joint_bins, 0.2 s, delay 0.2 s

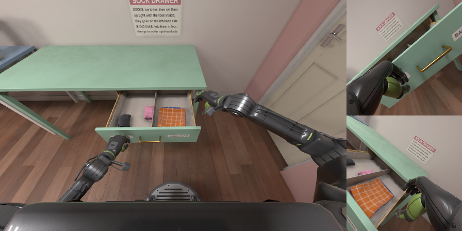R joints 49 54 -59 121 36 -52 48, 501 -138 255, 25 21 -94, 89 34 31, 56, tips 15 11 124, 21 83 125, 3 82 125, -13 83 122, -27 86 109. L joints -29 38 -9 126 -7 -35 41, 369 257 90, 38 -3 -93, -92 9 -38, 6, tips 15 -36 124, 21 -57 125, 4 -57 125, -13 -58 121, -27 -60 109. Torso joints 372. Base. Head 0 52. Camera 96 0 696, 62 0 -79, 0 -100 0

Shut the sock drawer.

128 128 128 128 128 128 128 150 128 128 128 128 128 128 128 128 128 128 128 128 128 128 128 131 128 127 126 129 128 128 15 128 128 128 128 128 128 128 128 128 128 128 128 128 128 128 128 128 128 128 128 128
